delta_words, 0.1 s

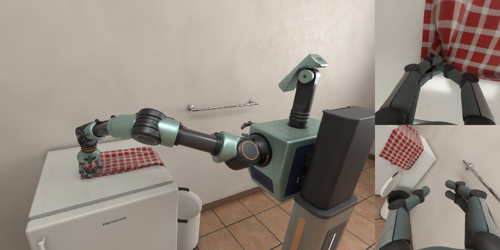R 375 471 1182, -97 17 14, -1 -69 72, 30, tips 0 -24 145, 12 23 147, -12 23 146. L -425 551 785, -19 96 19, 87 8 49, 0, tips 0 8 143, 12 0 146, -12 2 144. Camera 1419, 1 35 94, 100 -4 0

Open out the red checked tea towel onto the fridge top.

R right 0 open 1t500500500i500501499m500500500 L left 2 down 2 near 2 tipaway 0 open 13t500515501i500480500m500477502
